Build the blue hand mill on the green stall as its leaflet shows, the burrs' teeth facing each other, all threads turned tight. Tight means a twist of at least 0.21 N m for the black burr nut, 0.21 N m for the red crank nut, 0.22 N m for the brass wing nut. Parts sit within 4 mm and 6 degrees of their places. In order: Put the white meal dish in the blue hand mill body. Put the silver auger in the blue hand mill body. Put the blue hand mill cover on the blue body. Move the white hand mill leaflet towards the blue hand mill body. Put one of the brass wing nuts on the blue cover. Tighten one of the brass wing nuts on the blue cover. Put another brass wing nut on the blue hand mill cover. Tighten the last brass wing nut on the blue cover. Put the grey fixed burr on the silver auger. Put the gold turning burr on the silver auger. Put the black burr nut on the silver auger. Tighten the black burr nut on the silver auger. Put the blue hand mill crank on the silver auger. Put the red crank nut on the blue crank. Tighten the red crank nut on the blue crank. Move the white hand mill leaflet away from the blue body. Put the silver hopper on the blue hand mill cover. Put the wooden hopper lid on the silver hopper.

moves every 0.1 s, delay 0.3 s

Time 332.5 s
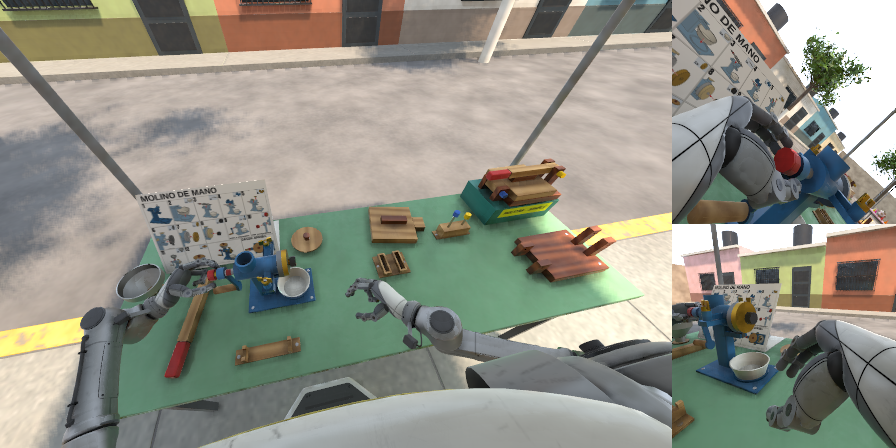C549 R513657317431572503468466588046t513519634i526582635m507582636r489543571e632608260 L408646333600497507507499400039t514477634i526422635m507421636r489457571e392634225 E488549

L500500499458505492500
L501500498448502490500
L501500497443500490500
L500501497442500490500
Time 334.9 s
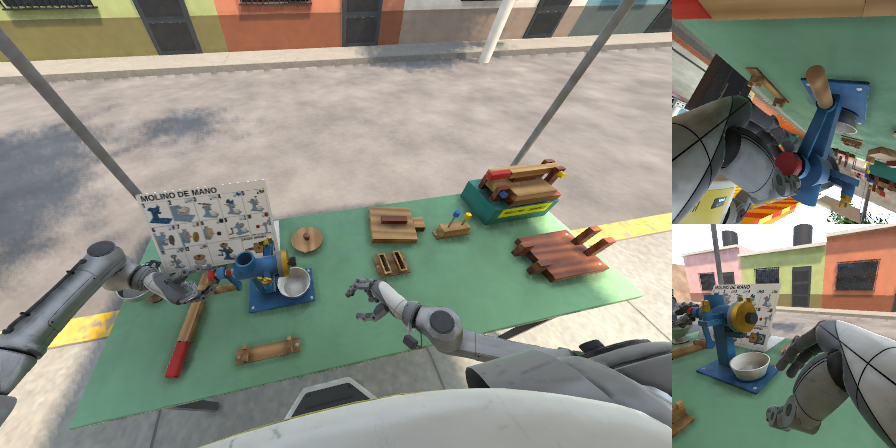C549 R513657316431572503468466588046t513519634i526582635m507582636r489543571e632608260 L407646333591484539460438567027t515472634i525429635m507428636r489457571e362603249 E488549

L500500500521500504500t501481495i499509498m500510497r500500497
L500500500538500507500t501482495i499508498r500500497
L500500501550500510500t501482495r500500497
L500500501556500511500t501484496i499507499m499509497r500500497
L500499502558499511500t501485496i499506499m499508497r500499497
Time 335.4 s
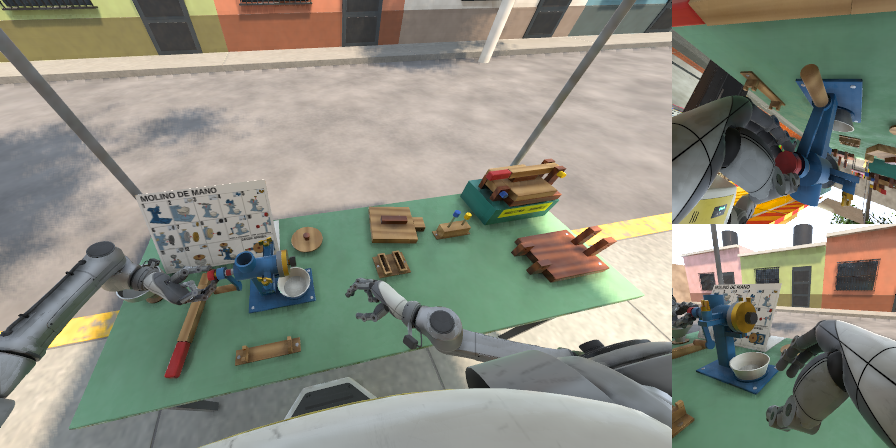C549 R513657316431572503468466588046t513519634i526582635m507582636r489543571e632608260 L407646333592478533464419547024t515471634i526431635m507429635r489457566e362605244 E488549

L500499502559499511500t501487497i499505499r500499497
L501498501559499511500t500488497i499504499m500506498
L501498501559499511500t500489498r500499498
L501497501559499510500t500490498i499504499
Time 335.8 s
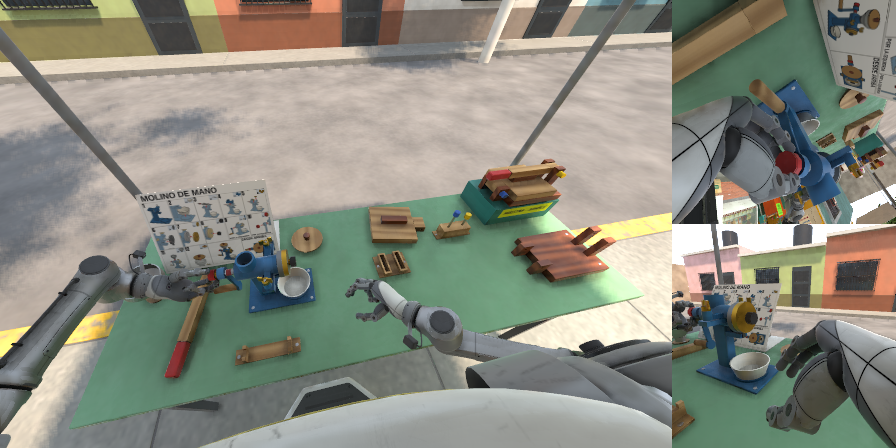C549 R513657316431572503468466588046t513519634i526582635m507582636r489543571e632608260 L407646333596475514478405480025t515471634i526430635m506429635r489456563e368614233 E488549

L501497500559499510500t500491498r500498499
L501497499558499511500t500491498i499503499m500505498
L501497499556500510500t500492498
L501498499549500509500t500492498
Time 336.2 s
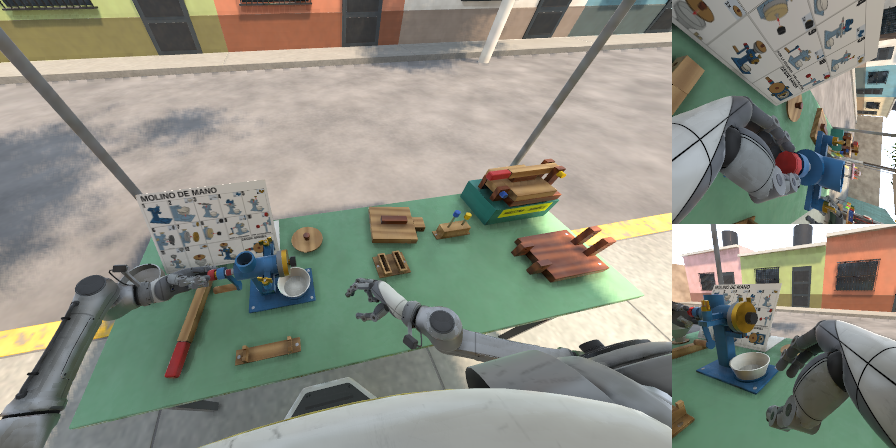C549 R513657316431572503468466588046t513519634i526582635m507582636r489543571e632608260 L407646333599489495492460409025t515471634i526430635m506429635r489454561e381626229 E488549

L501498499537500506500t500492498
L501499499520501503500t500490497i500504499m500506498
Lt500489497i500505499
Lt500488497m500507498
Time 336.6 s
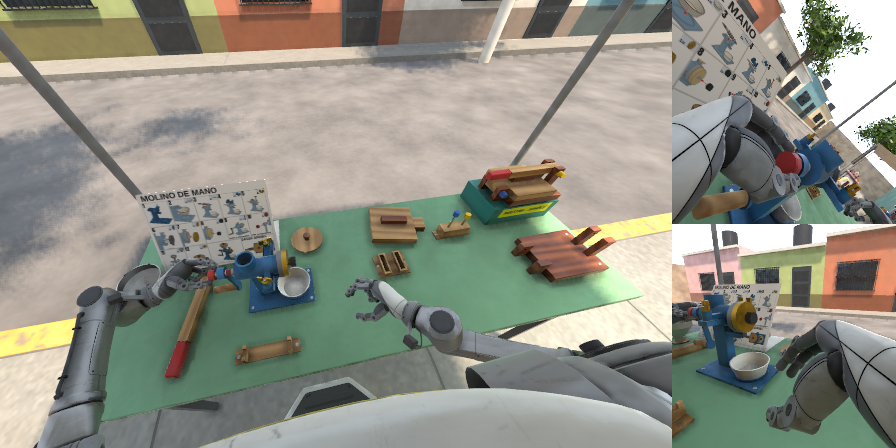C549 R513657316431572503468466588046t513519634i526582635m507582636r489543571e632608260 L407645333600506495494522403025t515471634i525430635m506429635r489453560e392633236 E488549

Lt500487497i499506499
Lt500492498i499504499m500505498
Lt500498500i500501500m500501500
Lt500501500i500499500m500499500
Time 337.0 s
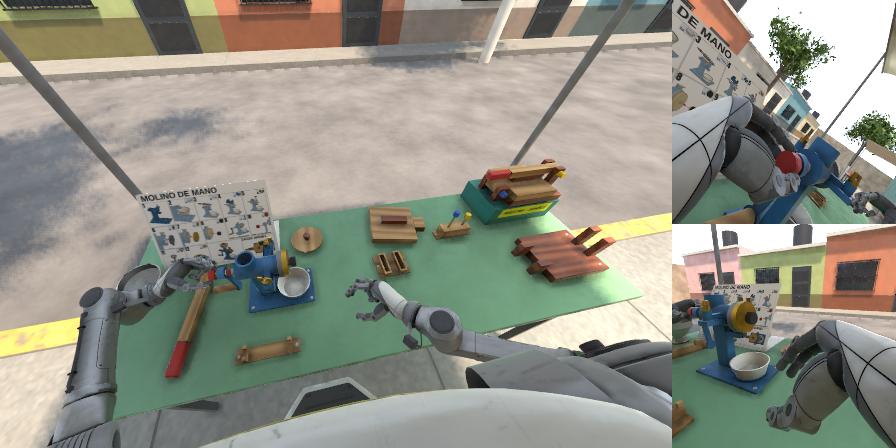C549 R513657316431572503468466588046t513519634i526582635m507582636r489543571e632608260 L407645333600508495492532406025t515471634i526430635m506429635r489453560e393633237 E488549

hold
Lt500501500i500499500m500499500
Lt500501500i500499500m500499500
Lt499504500i500496500m500496500
Lt499505500i499493500m500494500r500502504
Lt499503500r500501506
Li500497500m500498500r500501506
L500499499495500499500r500501506
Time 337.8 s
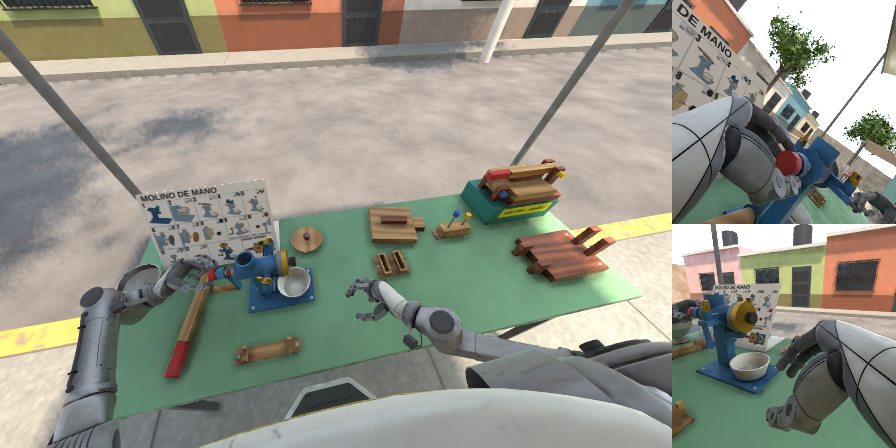C549 R513657316431572503468466588046t513519634i526582635m507582636r489543571e632608260 L407646333600508494492532406037t514476634i526423636m506423636r489455563e393633238 E488549

L500500499479500496500i500501500r500502505
L500501499463500493500
L500502498451500490500
L500502498444499489500
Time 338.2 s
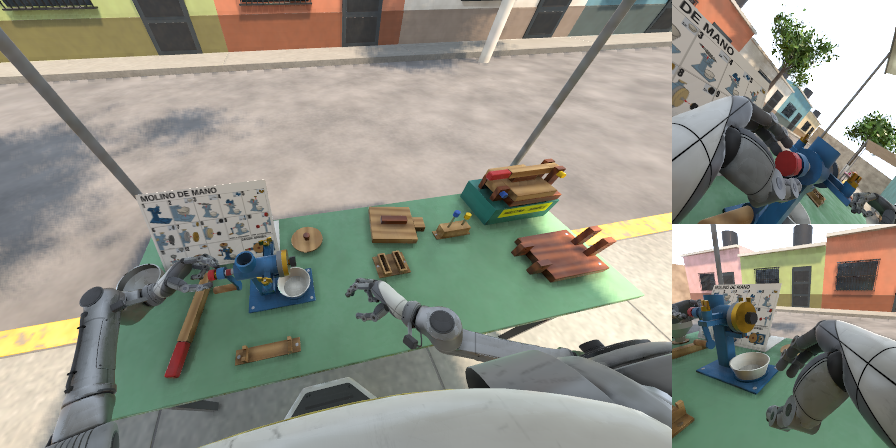C549 R513657316431572503468466588046t513519634i526582635m507582636r489543571e632608260 L407646333600505493493520402039t514477634i526421636m506421636r489456569e391632235 E488549

L501502498442499489500
L501501498442500489500
L500500497442500489500
L500500497442500490500
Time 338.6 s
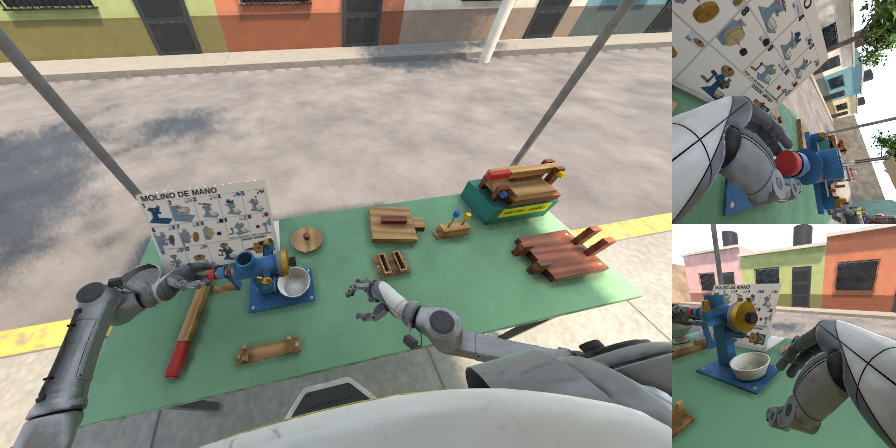C549 R513657316431572503468466588046t513519634i526582635m507582636r489543571e632608260 L407646333599485497490447416039t514477634i526422636m506422636r489457571e379625229 E488549

L501500497442500490500
L501499497442500489500
L500498497442501489500
L500498497444501489500
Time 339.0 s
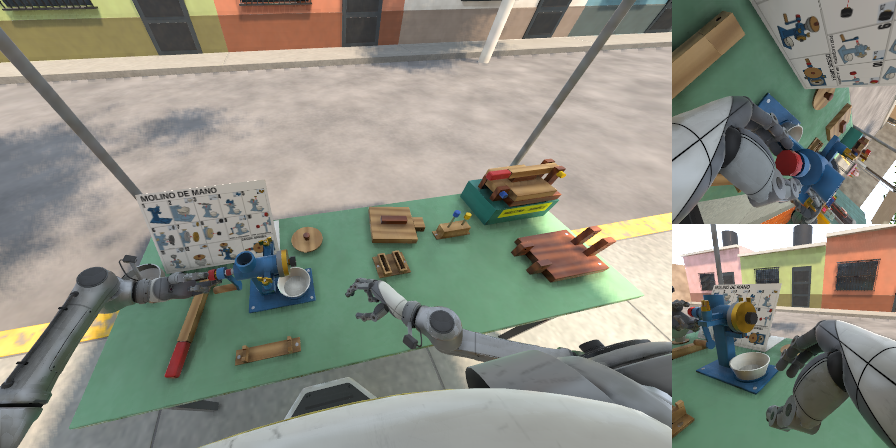C549 R513657316431572503468466588046t513519634i526582635m507582636r489543571e632608260 L408646333595474517476404483039t514477634i526422636m506422636r489457571e367613233 E488549

L501497498452501491500
L501497498464501493500
L501497499481501496500
hold
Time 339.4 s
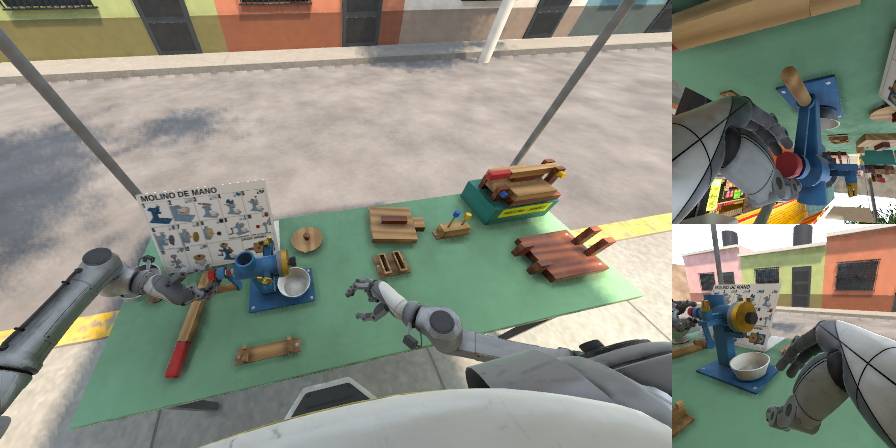C549 R513657316431572503468466588046t513519634i526582635m507582636r489543571e632608260 L407646332591480537462426555039t514477634i526422636m506422636r489457571e362605245 E488549

hold
L501499499500501500500t500499500i500502500m500501500
Lt501496500i500505500m500505500
Lt501495500i500506500m500506500
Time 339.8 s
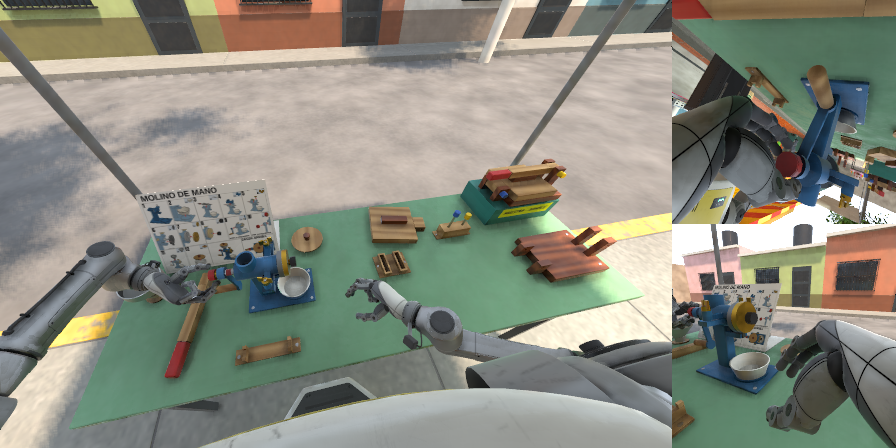C549 R513657316431572503468466588046t513519634i526582635m507582636r489543571e632608260 L407646333591484539460438567039t514477634i526422636m506422636r489457571e362604248 E488549

Lt501495500i500506500m500506500
Lt500499500i500502500m500502500
Lt500492498i499504498m500503498r500500499
Lt501483495i499508497m500506497r500500497
